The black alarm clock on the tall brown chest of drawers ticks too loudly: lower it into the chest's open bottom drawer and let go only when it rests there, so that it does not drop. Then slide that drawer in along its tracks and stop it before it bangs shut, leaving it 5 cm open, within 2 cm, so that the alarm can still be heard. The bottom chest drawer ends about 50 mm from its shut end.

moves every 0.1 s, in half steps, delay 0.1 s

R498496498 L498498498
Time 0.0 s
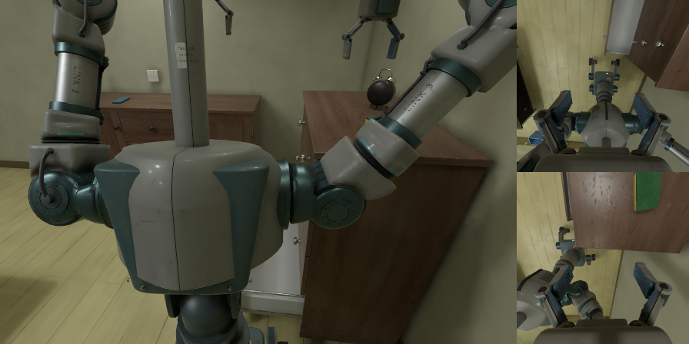C530 R564516417500600500600500499096e580494345 L463502438500600500600500500096e419487383

B500503500
B500512500
L492498496 B501524499
B502535498
L478498497 B502546498
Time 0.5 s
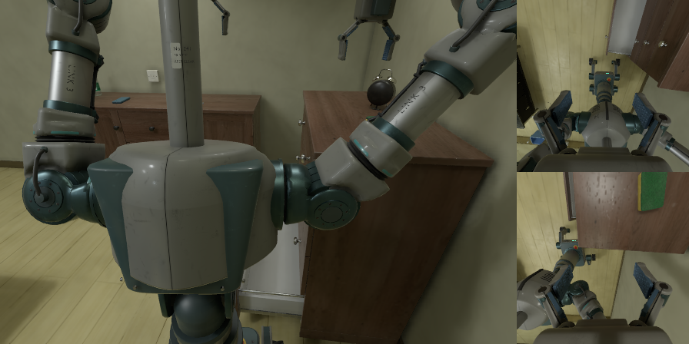C530 R560516417499600500600501499096e575493345 L459502438499600500600501500096e413487384

B502554498
B502560498
B503562498
B503564498
B503563498
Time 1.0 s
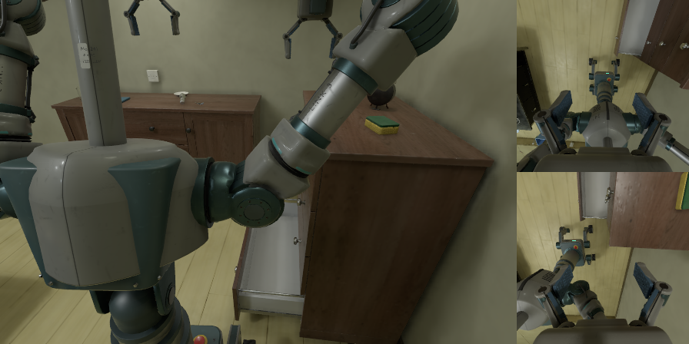C530 R529515417500600500600500499096e544493346 L428502440500600500600500499096e382486385

B502561498
B502556498
B502550499
B502542499
R504500498 B501531499
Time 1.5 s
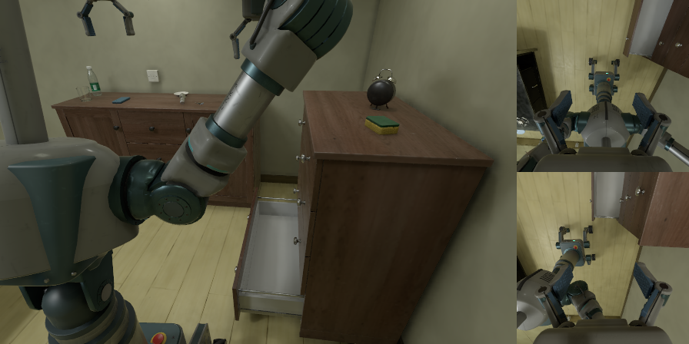C530 R498515419500600500600500498096e514494347 L397502441500600500600500498096e353487388

B501520499
B501509500
B505504500
B514507500
B526514499
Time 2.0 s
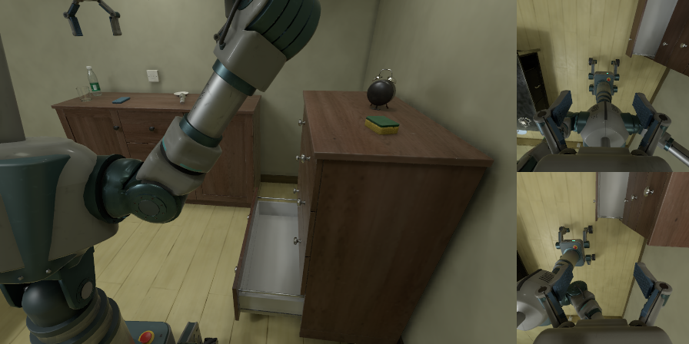C530 R489516420500600500600500498096e504494348 L389502443500600500600500498096e345487390

B537520499
B545526499
B551529499
B555529499
B556528499
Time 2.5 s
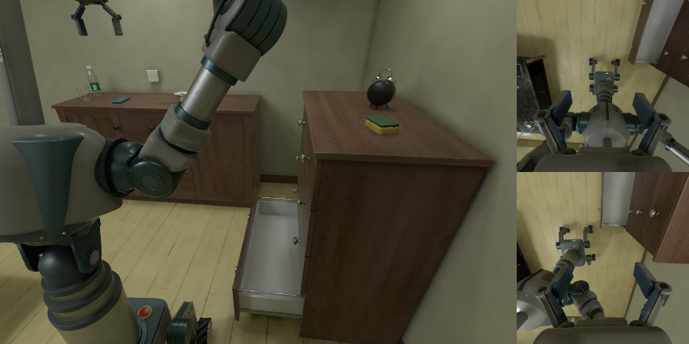C530 R479516441500600500600500497096e492493369 L378502464500600500600500498096e331487411

B554527498
B550525498
B545522499
B536519500
B526514500
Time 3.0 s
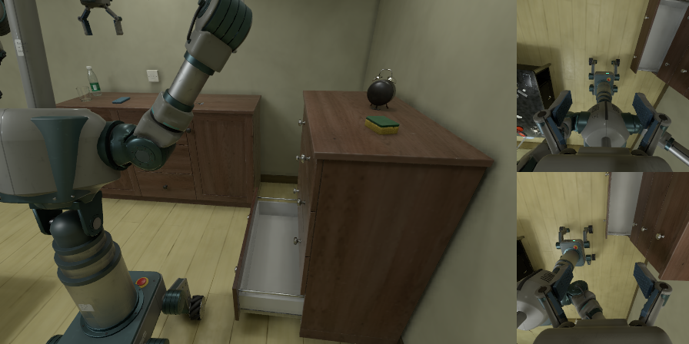C530 R464516471500600500600500497096e479494397 L364502495500600500600500497096e320487440

B515508500
B506502500
B507499498
B515497496
B525495494
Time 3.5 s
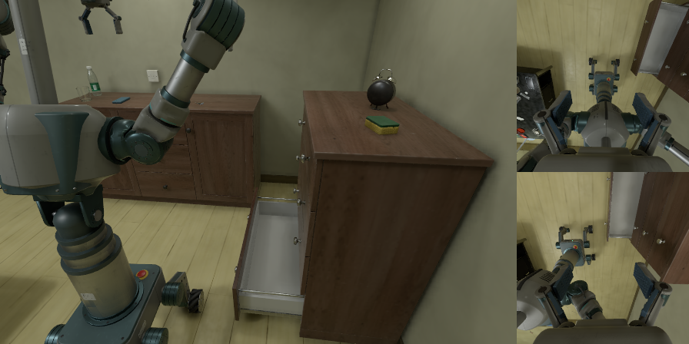C530 R462515477500600500600500496096e476494405 L362501501500600500600500497096e316487448

B535493493
B544492491
B551490489
B555489488
B561488487
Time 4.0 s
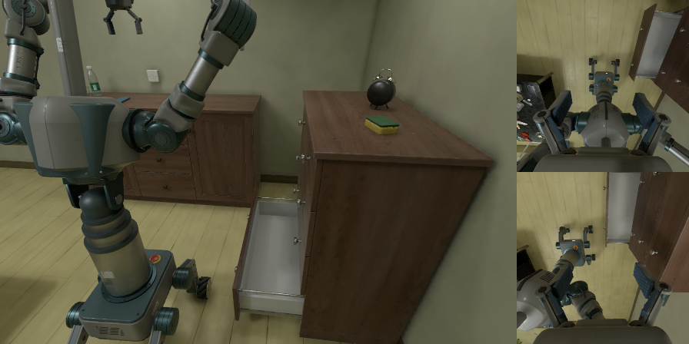C530 R471516497500600500600500493096e481494422 L371502525500600500600500493096e323487470

B564487487
B566486486
B567486486
B566487486
B563487487
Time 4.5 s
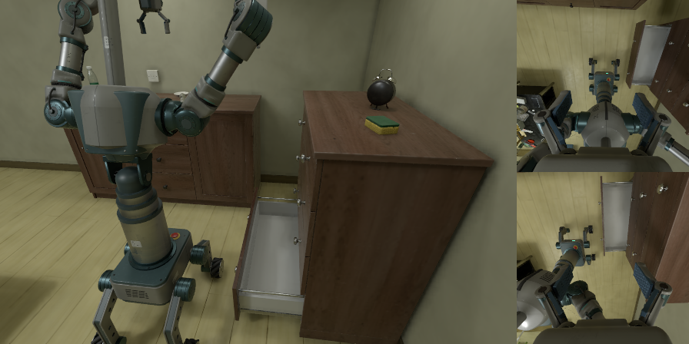C530 R486516527500600500599500488096e492494451 L388502560500600500599500488096e336487507

B558488488
B554489488
B549491489
B541492491
B533494493
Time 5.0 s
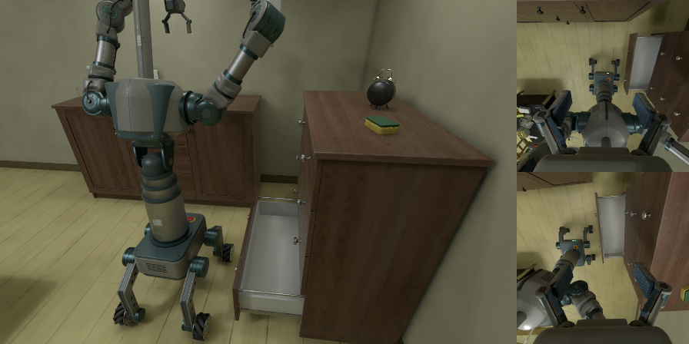C530 R499516551499600500599500483096e502494476 L403502588500600500599500484096e349487539

B524495495
B514497497
hold
hold
hold
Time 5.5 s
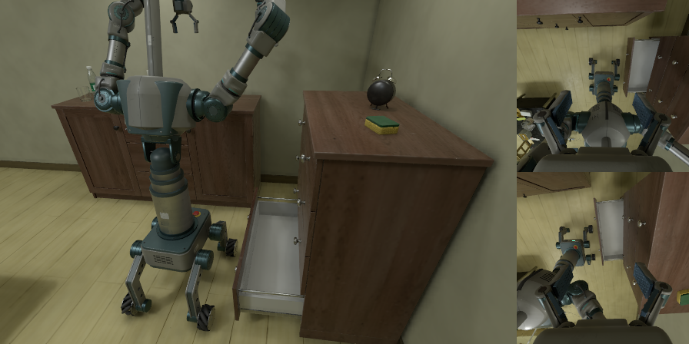C530 R503516558499600500598500482096e506494485 L408502597500600500598500482096e354487551

hold
hold
hold
hold
hold
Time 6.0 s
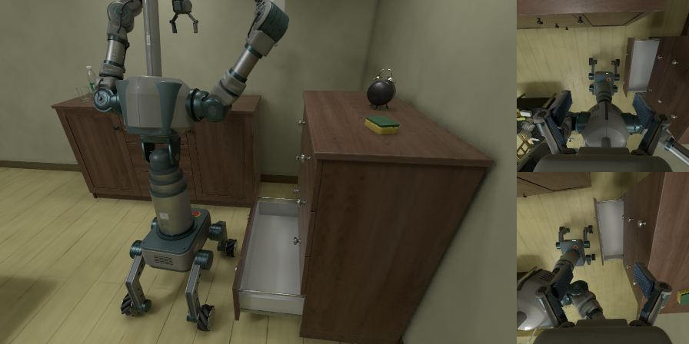C530 R503516558500600500598500482096e506494485 L407502597500600500598500482096e354487551

hold
hold
R504498500500504500500
R526500509502516500500
R563506522504536498500
R609514531506560494500
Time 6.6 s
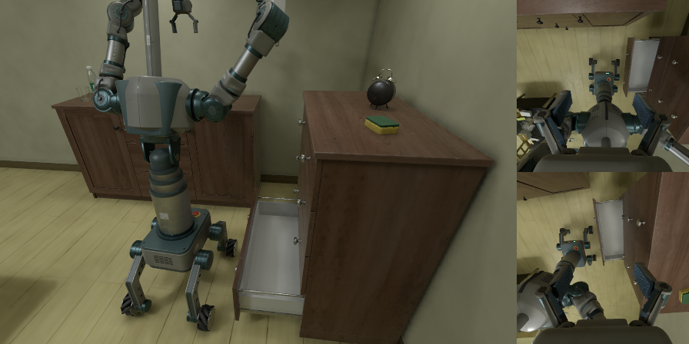C530 R506516559500600500597501477096e507494485 L407502596500600500598500482096e355487551

R653524528506582490500
R694536511506602486500e533526541
R720546483505614478500e537534541
R731548446499620468500e535534541
R724542409495622460500
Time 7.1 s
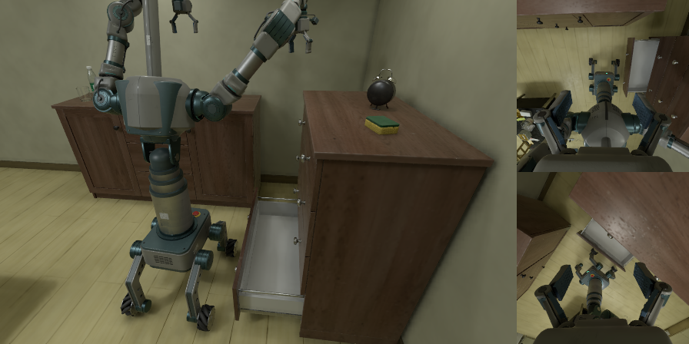C530 R550525563510599500550495414096e513499494 L407502596500600500598500482096e354487551

R699528381493614454500
R667512366489602450500
R627496371487584450500
R589486390489564458500
R554482419491544468500
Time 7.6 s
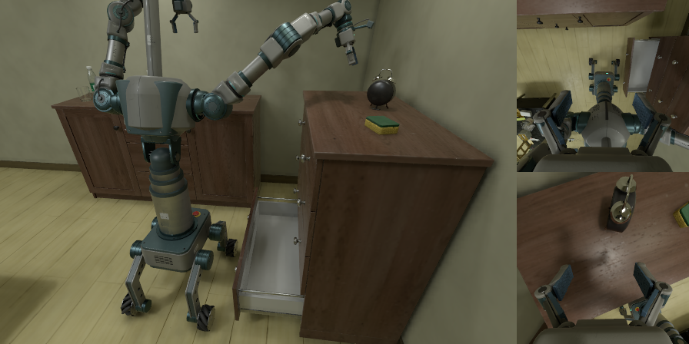C530 R601533532535589469452488413096e520507502 L408502596500600500598500482096e354487550

R523486455492524480500
R504490484
hold
hold
hold
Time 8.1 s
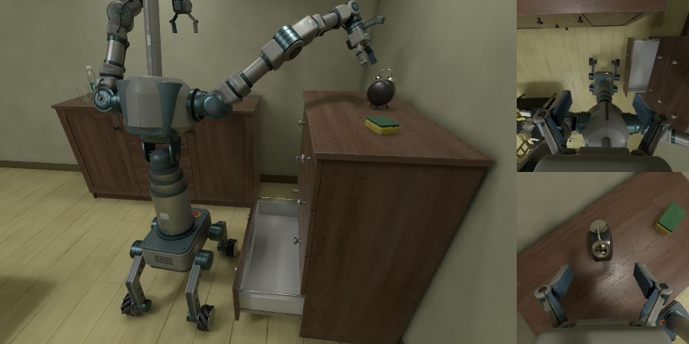C530 R609530521540581457433493426096e522509503 L407502596500600500598500482096e354487550

hold
hold
R494494496
R492494494
hold
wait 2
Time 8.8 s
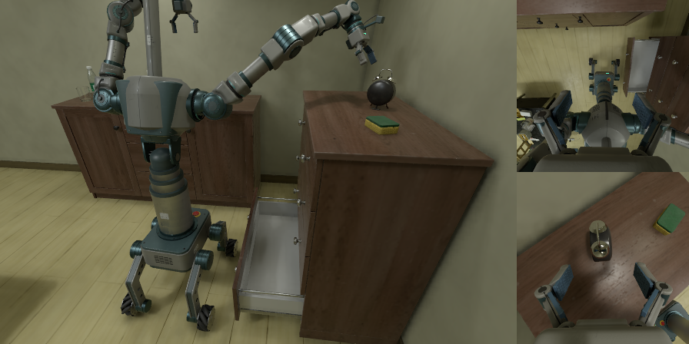C530 R608530521540581457433493426096e521508502 L407502596500600500598500482096e354487550

R498504494
R502514490500498500500
R512528480500496500500
R521542472500494500500e519522470
R525554467502492500500e525528459
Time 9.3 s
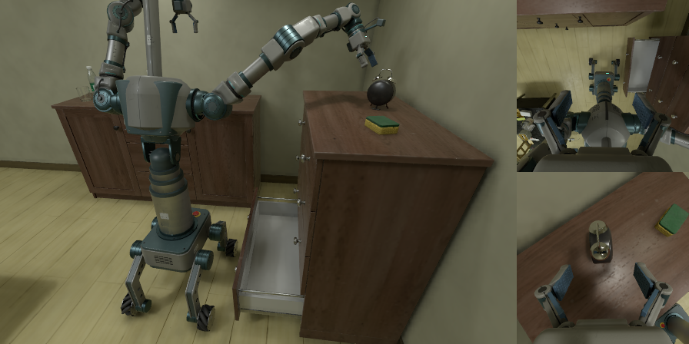C530 R609533520540581457434493425096e522509499 L407502596500600500598500482096e354487550

R527558465502492500500
R525552467
R521544472500496498480
R514530482
R506516488
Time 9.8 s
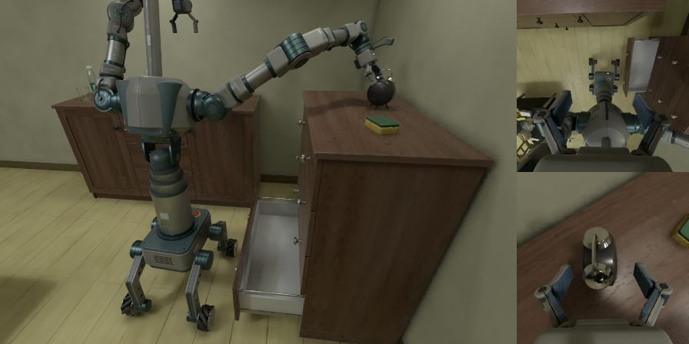C530 R618549511543581460439494421095e527515488 L408502596500600500598500482096e354487551

R500504492
hold
hold
R496496498500500500462
hold
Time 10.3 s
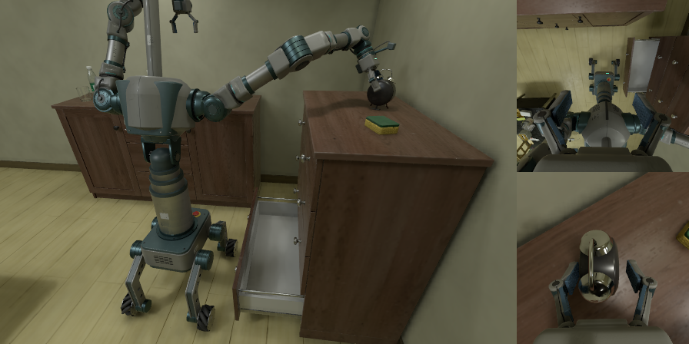C530 R619552510543581461439494421076e528516487 L407502596500600500598500482096e354487551

hold
hold
hold
hold
hold
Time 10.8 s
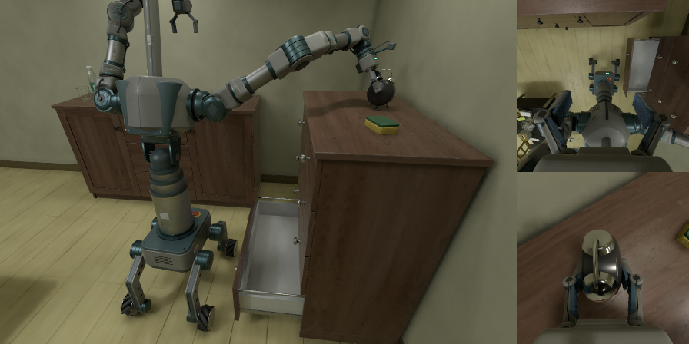C530 R619552510543581461439494421050e528517487 L407502596500600500598500482096e354487551

R496488498
R496476498
R494456498
R494444500
R494450500
R494466498
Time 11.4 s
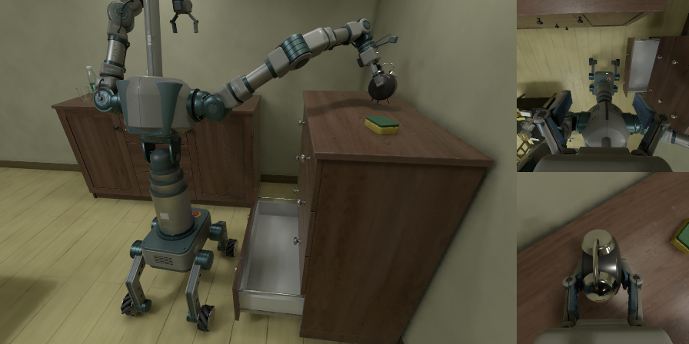C530 R619545510543581461439494421050e527515491 L408502596500600500598500482096e354487551

R494480498
hold
hold
hold
B499503502
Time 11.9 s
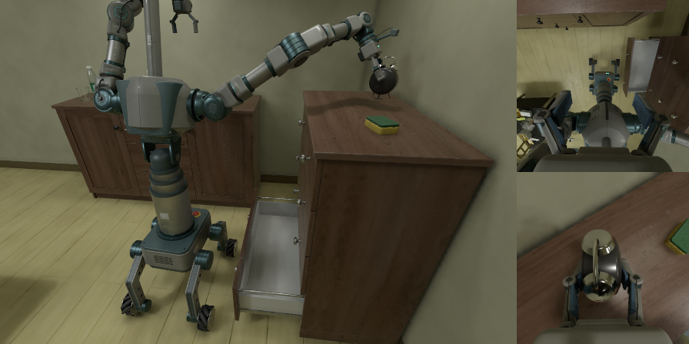C530 R619541510543581460439494421050e526514493 L408502596500600500598500482096e354487551

B496513506
B492527512
B489541517
B486550521
B484556524
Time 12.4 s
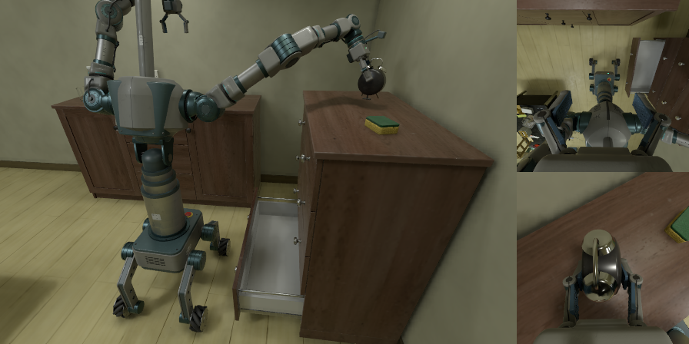C530 R607542517544581462442493418050e515513495 L391502595499600500599501486096e339486548

R480490498 B484557526
B485553525
R502510496500500502500 B486545522
B489534517
R516512496 B493522511
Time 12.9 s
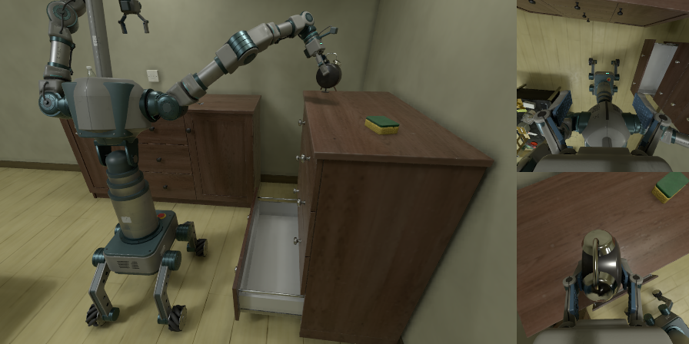C530 R568539533548581466450494414050e483514502 L347502591501600500600499496096e304487539

R518510498 B497510505
R516506500
R512504498
hold
hold
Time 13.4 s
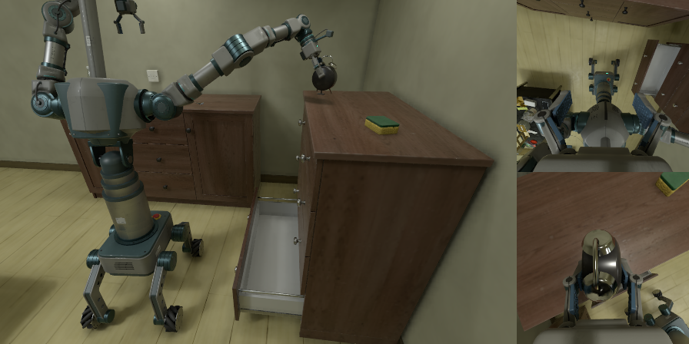C530 R567542535548581467451493413050e478516506 L346502590500600500600500497096e300487537

hold
hold
hold
hold
hold
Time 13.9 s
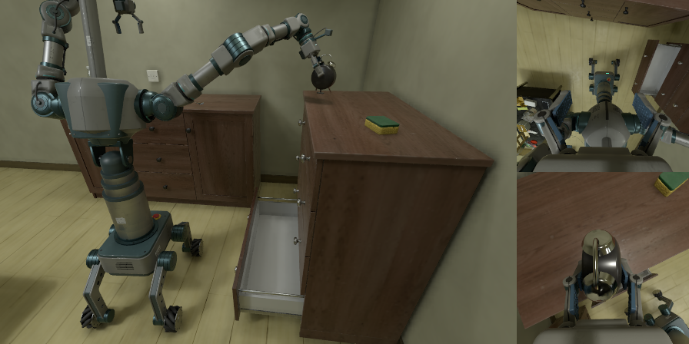C530 R565540535548581467451494413050e476514505 L343502590500600500600500497096e297487537

R486496498 B500500500
R472494499502502502500
R450490503504504504500 L494498496
R428490506506506508500
R408490508508508510500
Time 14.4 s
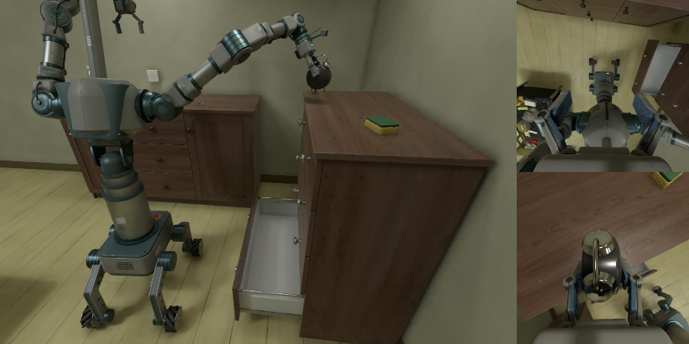C530 R558541536546583468450494414050e475512501 L344502590500600500600500497096e297487537

R396492509508510512500
R390498511508512514500
R390508509508512514500
R396528503508514512500
R410550498506516510500
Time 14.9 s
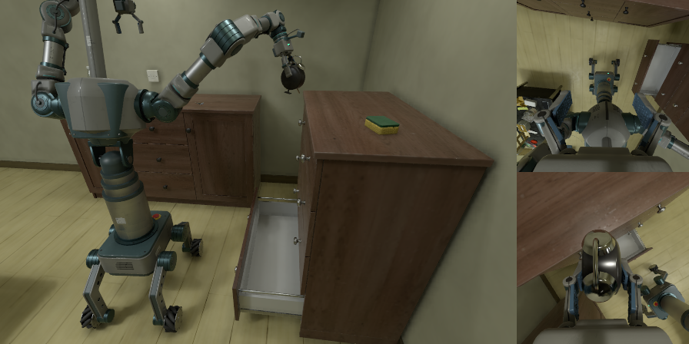C530 R531542539534589470442495419050e470505488 L344502590500600500600500497096e297487537

R432574492504516508500
R456590487502514506500
R476600481498512502500
R489602478496512500500
R495600478496512498500
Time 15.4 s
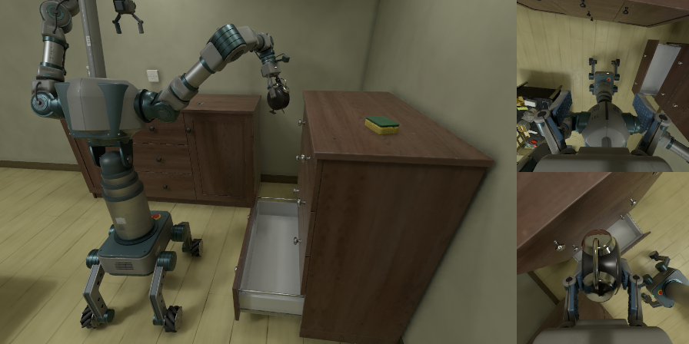C530 R518566536527591467432493427050e471508479 L344502590500600500600500497096e297487537

R497598478498510498500
R497600478498510498500
R497598478496510498500
R497600478496510498500
R496598480496510498500 L496498498
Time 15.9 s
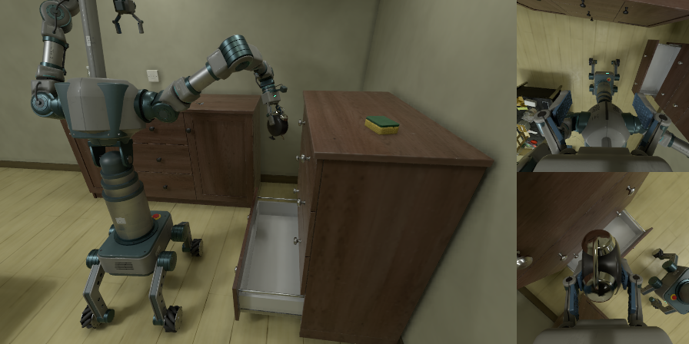C530 R517593531525589462426492433050e477515480 L344502590500600500600500497096e297487537

R497598478496512496500
R497600478498512496500
R497598478498510498500
R497598478496510498500
R497598478496510496500
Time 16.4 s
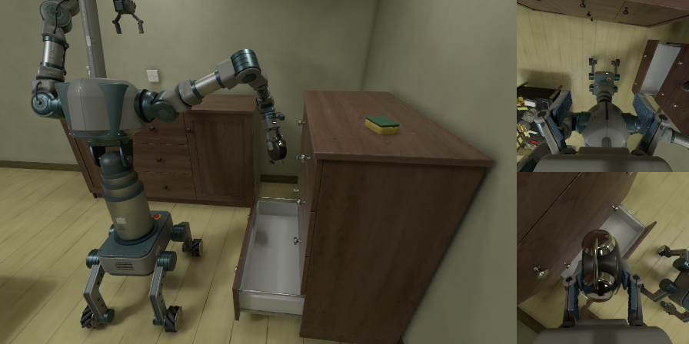C530 R517625524522587456418492443050e484526486 L344502590500600500600500497096e297487537

R497600478498510496500
R496598480498510496500
R497600478496510498500
R496598480496510498500
R496598480498510496500
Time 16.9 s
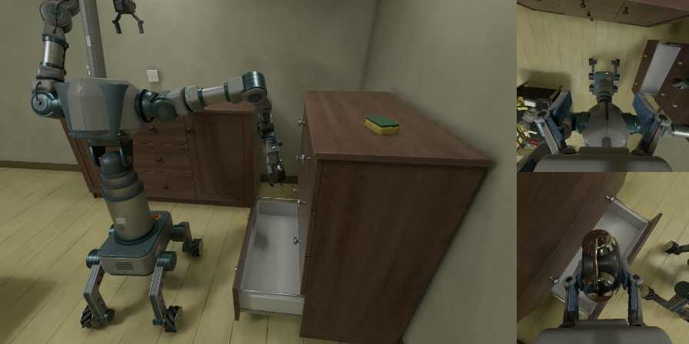C530 R516651519519585451413492451050e491545492 L344502590500600500600500497096e297487537

R497600478498510496500
R497598478498510498500
R497600478498510498500
R496600480498510496500
R496598480496510496500
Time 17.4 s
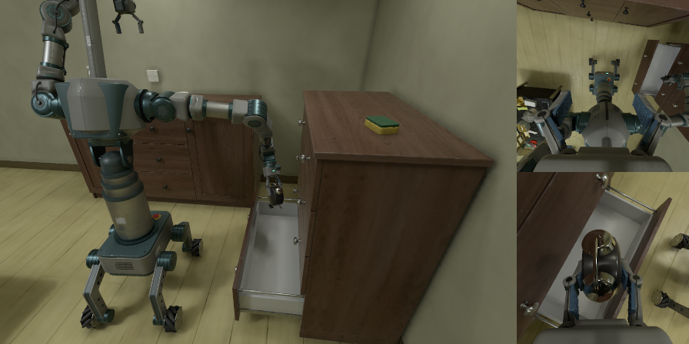C530 R515683513516583447408492461050e492571494 L344502590500600500600500497096e297487537

R496594480496508496500
R498582482498508498500
R498566486500506498500
R498542492500504498500
R498522494
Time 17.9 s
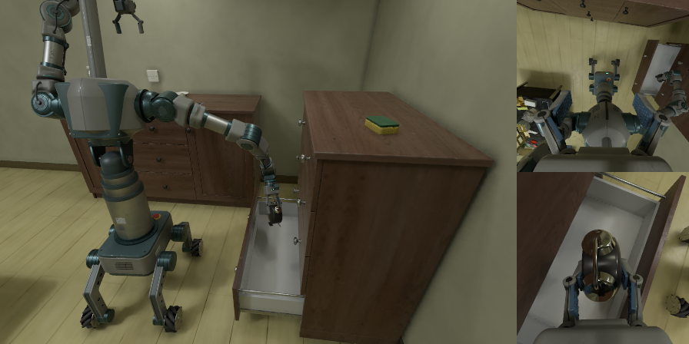C530 R515706508513581443405493468050e486596496 L344502590500600500600500497096e297487537

R498506498
hold
hold
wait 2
R500492500
R502492502
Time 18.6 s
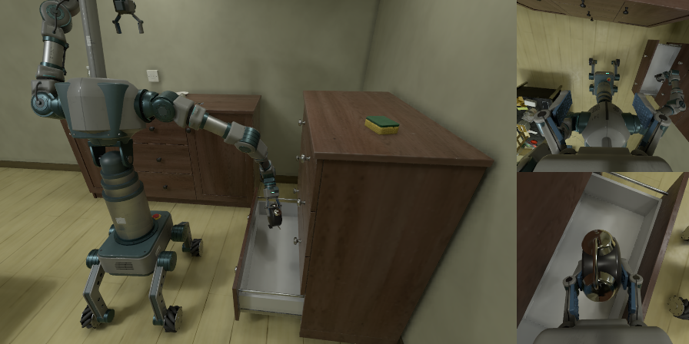C530 R515710508513581443405493469050e484600497 L344502590500600500600500497096e297487537

hold
R500494500
hold
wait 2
R498500498e498510510 L496506500
R498510496498502500500e498518512 L496520504498500500500e504524518
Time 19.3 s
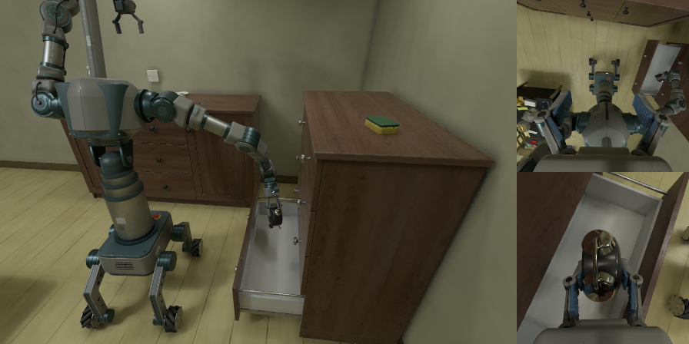C530 R515709508513581443405493469050e484600497 L344502590500600500600500497096e297487537

R498524494e500532510 L498542516496500500500e507544532
R498536496498500498500e500542508 L499566530492500500500e509558542
R498544498e498550512 L499586538488500500500e505564550
R498542498e498548512 L497584534490500500500e505562548
R498536496500500500500e500542508 L497574528492500500500e509562544
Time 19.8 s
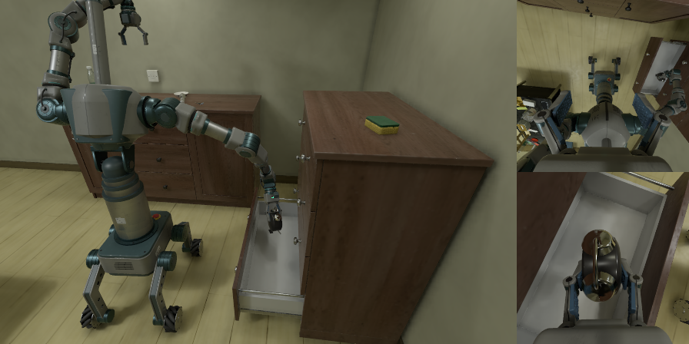C530 R515717507513580442405493470050e484608499 L344514595500600495600500497096e296498545

R500534498e502542510 L497572528490500500500e511564546
R500532498e502540510 L497570528490500500500e513564544
R500532498e502540510 L497572530490500500500e513564544
R498530500e502538508 L497566524492500500500e513562542
R498534500500500500500e500542510 L497574526492500500500e511566544
